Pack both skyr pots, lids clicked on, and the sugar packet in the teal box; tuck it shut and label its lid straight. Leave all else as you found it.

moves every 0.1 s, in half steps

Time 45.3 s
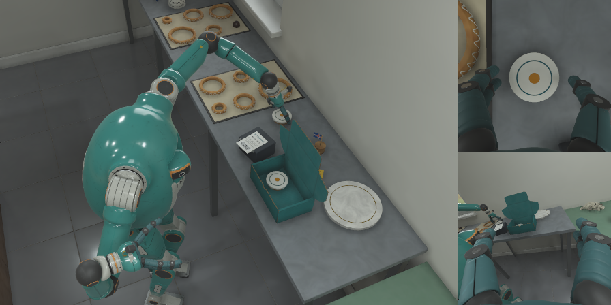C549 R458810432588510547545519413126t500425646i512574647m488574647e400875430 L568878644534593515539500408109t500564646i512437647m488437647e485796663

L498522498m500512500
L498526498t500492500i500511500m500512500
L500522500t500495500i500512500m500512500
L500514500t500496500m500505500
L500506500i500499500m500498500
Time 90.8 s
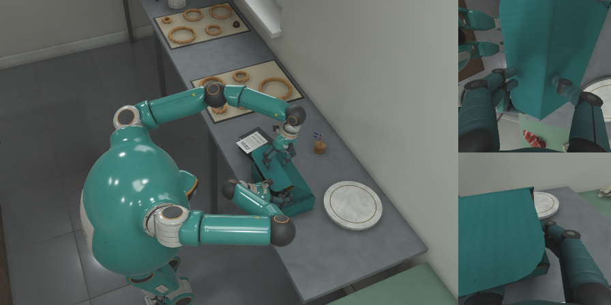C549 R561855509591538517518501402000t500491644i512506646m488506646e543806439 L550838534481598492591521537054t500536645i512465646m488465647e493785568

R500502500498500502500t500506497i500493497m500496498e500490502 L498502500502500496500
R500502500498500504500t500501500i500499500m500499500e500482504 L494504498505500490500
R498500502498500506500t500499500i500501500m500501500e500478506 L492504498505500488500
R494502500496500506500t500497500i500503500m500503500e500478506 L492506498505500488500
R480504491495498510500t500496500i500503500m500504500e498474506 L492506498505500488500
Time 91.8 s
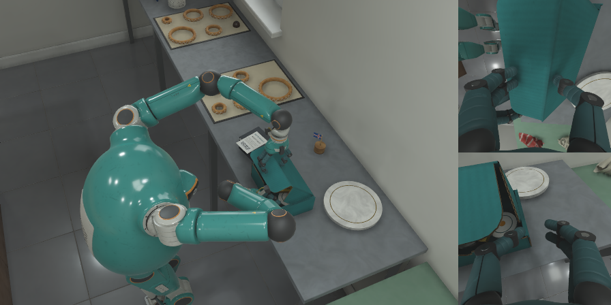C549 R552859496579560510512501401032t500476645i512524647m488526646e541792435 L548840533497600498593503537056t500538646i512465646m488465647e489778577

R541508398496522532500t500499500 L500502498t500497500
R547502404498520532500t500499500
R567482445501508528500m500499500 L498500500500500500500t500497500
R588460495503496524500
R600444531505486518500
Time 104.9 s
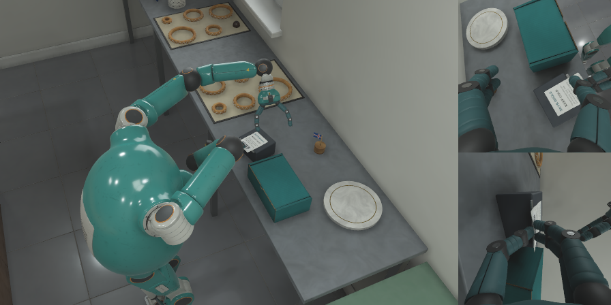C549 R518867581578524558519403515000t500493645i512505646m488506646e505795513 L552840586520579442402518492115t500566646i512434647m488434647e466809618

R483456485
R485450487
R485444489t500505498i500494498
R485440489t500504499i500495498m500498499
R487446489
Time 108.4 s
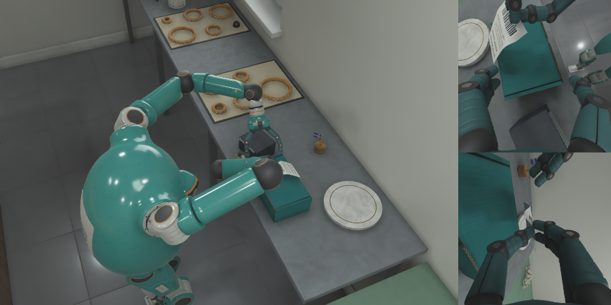C549 R549843534587534536531406513000t500492645i512505647m488506646e533774469 L541850559520579442402519492115t500566646i512434647m488434647e460815621

R490536493498500506500 L508514470
R490542491498500508500 L510518462
R490536493498500508500 L512516463500502500500
R490534495495500510500 L512516463e521502485
R492532496493500514500 L512518465
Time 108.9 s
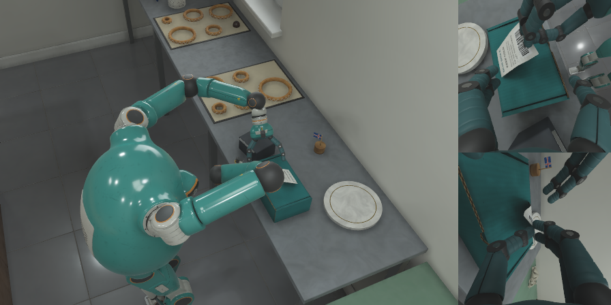C549 R546853532584541535538409516000t500492645i512505647m488506646e534780470 L543854550519579442402518493115t500566646i512434647m488434647e465817618

R494530496493500516500 L510520464
R494526498495500514500 L510522468
R496516500498500508500 L509528474
R498506500498500504500 L507532484
L505530490
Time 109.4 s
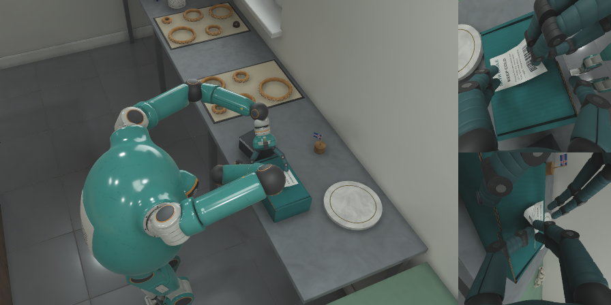C549 R545858532580550533546413519000t500492645i512505647m488506646e535781469 L546861543519579442402518493115t500566646i512434647m488434647e470820614

L502524496
L502522498
L500520500
hold
hold
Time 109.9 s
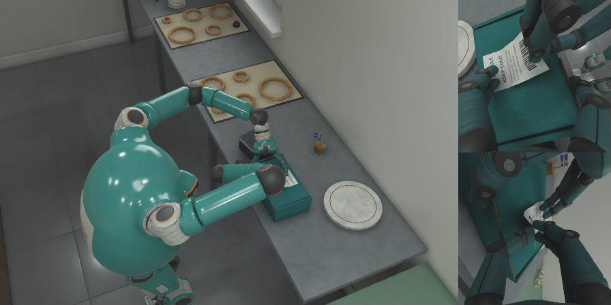C549 R545858532580550533546414519000t500492645i512505647m488506646e535781469 L546866542519579442402519493115t500566646i512434647m488434646e470823613

L500504500
Lm500501501
Lm500502501
L500508500
L500512500
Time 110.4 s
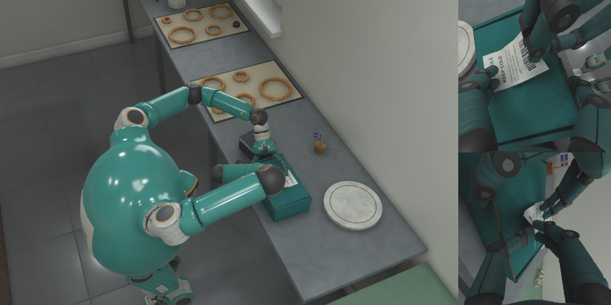C549 R545858532580550533546414519000t500492645i512505647m488506646e535781469 L546866542520579442402520493115t500566646i512434647m488433646e469823613

hold
Lm500503501
Lm500504501
hold
Rt500503499i500497499 Lm500505501
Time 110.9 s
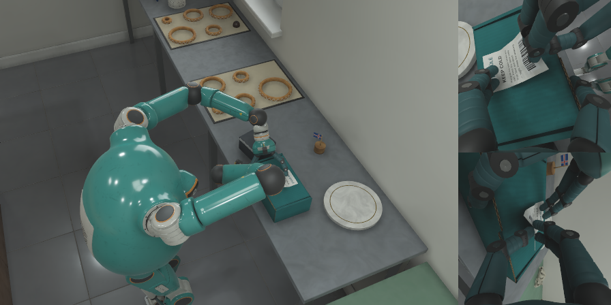C549 R545858532580550533546414519000t500492645i512505647m488506646e535781469 L546867542521578442402521493115t500566646i512434647m488433646e469824614

R502498500500500504500t500501500i500499500m500499500
R500498500498500508500t500499500i500501500m500501500
R500498500493502512500t500498500i500502500m500502500
R502500500493500516500t500497500i500504500m500504500 Lm500506502
R500500498493500520500t500496500i500505500m500505500
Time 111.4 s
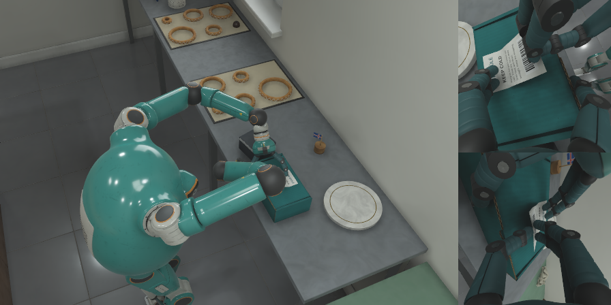C549 R545858532575558531553418522001t500490646i512507647m488508646e536779466 L546867542521578442402521493115t500566646i512434647m488433646e469824614

R498498498491500522500t500491500i500510500m500508500
R494498498491500522500t500491499 Lm500507502
R490498495491500522500t500492499
R486498493491500520500 Lm500506502
R482496491491500520500t500497499
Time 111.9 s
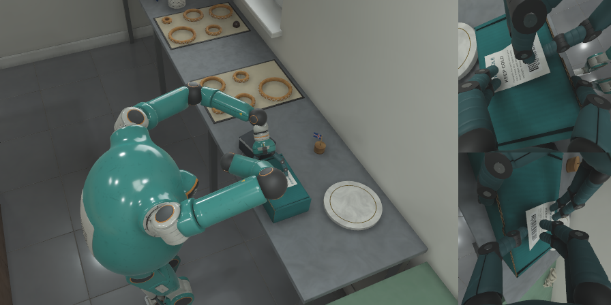C549 R543859531563573526568432528019t500479645i512516647m488516646e535775461 L546867542521578441403521493116t500568645i512434647m488435647e469823614

R480494493493500516500t500501500
R484498495495500510500t500504500
R486500493498500506500
R488498493498500506500
R492498496
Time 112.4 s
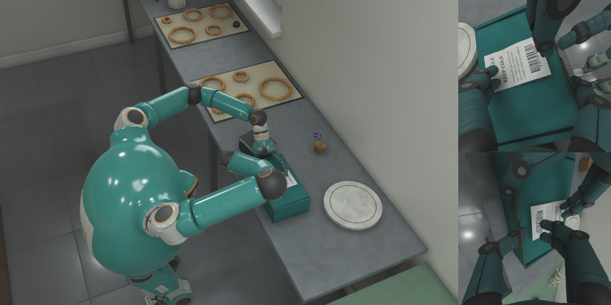C549 R538858529556580523573439530017t500482645i512517647m488516646e535773459 L546867542521578441402521493116t500567645i512434647m488435647e469824614

R498500500 Lt500498501
hold
hold
Lt500498500
hold
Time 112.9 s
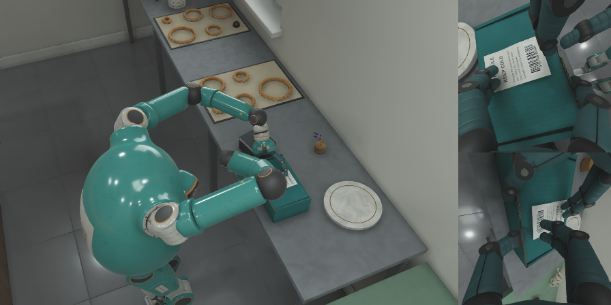C549 R538858529556580523574440531017t500482645i512517647m488516646e535773459 L546867542521578441402521493115t500567646i512434647m488434647e469824614

hold
R504502502
hold
hold
hold
R499482488t500491501i500509500m500510501 L500498502
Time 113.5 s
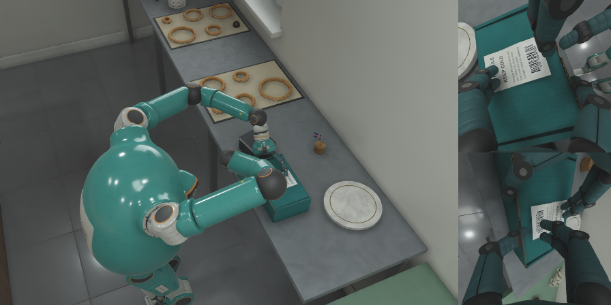C549 R538858529556580523574440531017t500482645i512517647m488516646e535773459 L546867542521578441402521493115t500567645i512434647m488434647e469824614

R499464474502502500500t500483501i500517500m500518501e490468467 L496486500
R508454456508512504500t500483500i500517500m500518500 L483480487
R517458441512524509500 L469482472m500499500
R526466429517534511500 L465498472t500501500m500496499
R534472424521540513500 L469512482
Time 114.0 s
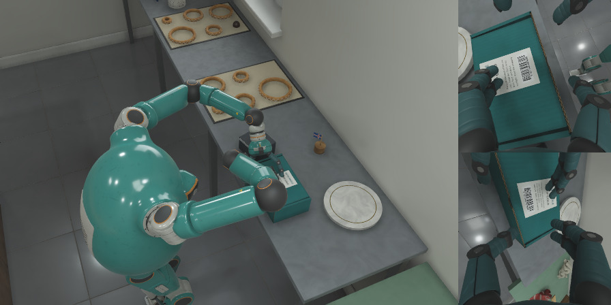C549 R540848518555581522579441518052t500465646i512534647m488534647e533767442 L542863538520579442402519493112t500565646i512434647m488438648e468822615

R538476422523544515500 L480524491
R538476422523544515500 L492526498
R536478422521542515500e471504404 L500516500
R534478426519542513500
R529482441515534511500 L500498500
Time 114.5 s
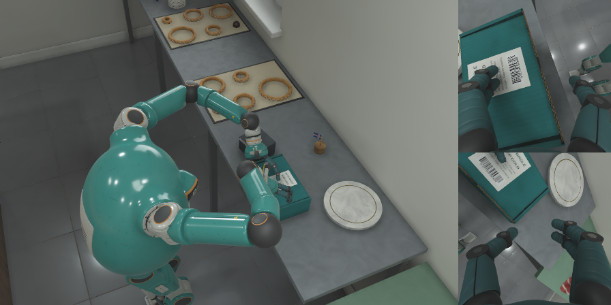C549 R551841495552584518584455469054t500464645i512535647m488535646e527769414 L538867536520578441402520493115t500566646i512434647m488434646e466823616

R522488459512524509500 L496484500
R513492477508512504500 L480478493
R502496492502504500500 L463482484
L459498482
L467514486
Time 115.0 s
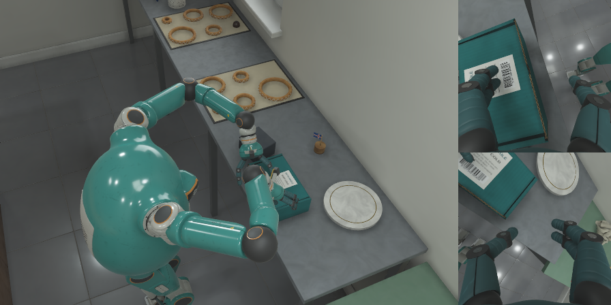C549 R553839489550585517581460457054t500464645i512535647m488535646e524770407 L532863534520579442402519493115t500566646i512434647m488434647e464821618

L480524493e492504506
L494524498
L500514500
L500506500
L500490500m500501500
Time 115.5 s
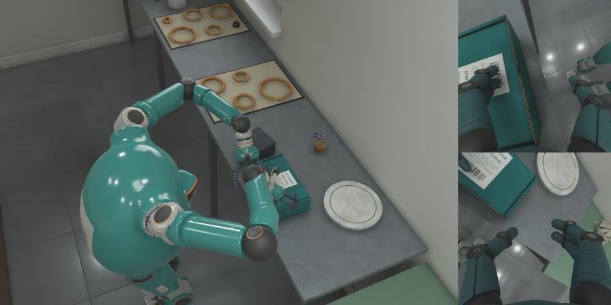C549 R553839489551585517581460457054t500464645i512535647m488535646e524770408 L529867533520579441402520493115t500566646i512434647m488433646e463822619

L500468502
L495446510500494502500
L489440523500484504500
L480442543498472506500
L473450561498460506500
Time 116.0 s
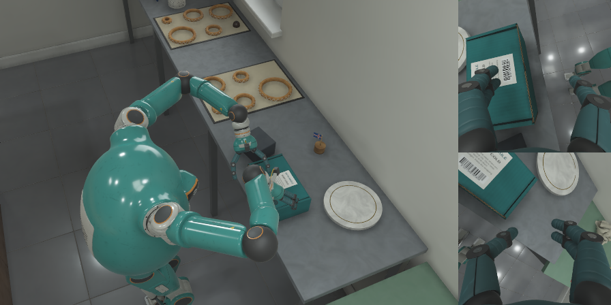C549 R553839489551585517581460457054t500464645i512535647m488535646e524770407 L528856536523579443403517485115t500567645i512434647m488435647e459815623

L470456567498456506500
L471460563498458508500
L477468549500466506500
L484478535500476504500
L491488518
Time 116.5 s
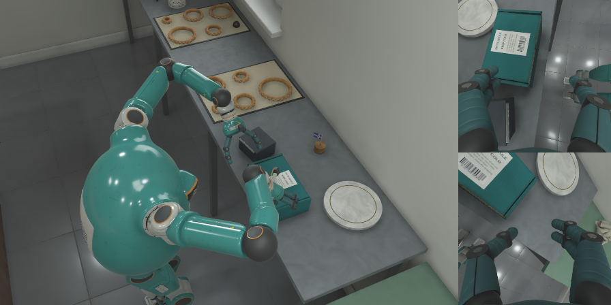C549 R553839489550585517581460457054t500464645i512535647m488535646e524770407 L521845552538580453414512451115t500567645i512434647m488435647e443805630

L498498506
hold
hold
hold
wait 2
L500500500500498500500
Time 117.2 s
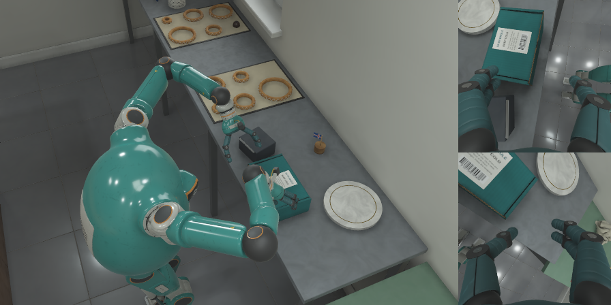C549 R553839489550585517581460457054t500464645i512535647m488535646e524770408 L520844554539580454415511449115t500567645i512434647m488435647e442805631

R498500500
hold
hold
hold
hold
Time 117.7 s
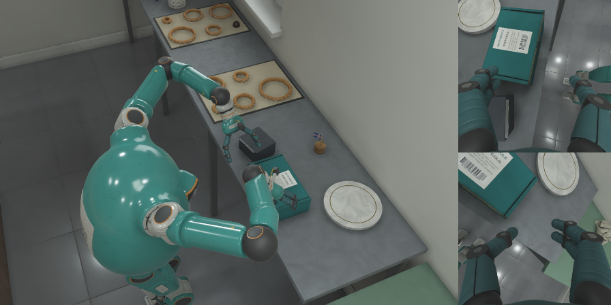C549 R553839489550585517581460457054t500464645i512535647m488535646e524770408 L520844554539580454415511448115t500567645i512434647m488435647e442805631

hold
hold
hold
hold
hold
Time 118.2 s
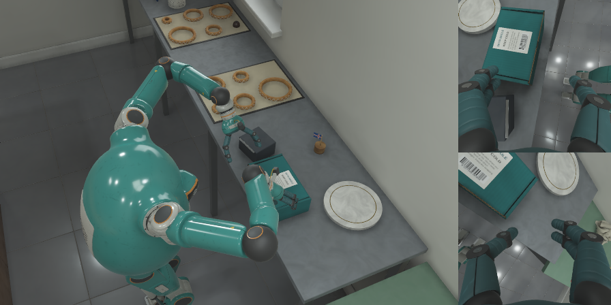C549 R553839489550585517581460457054t500464645i512535647m488535646e524770408 L520844554539580454415511448115t500567645i512434647m488435647e442805631

done
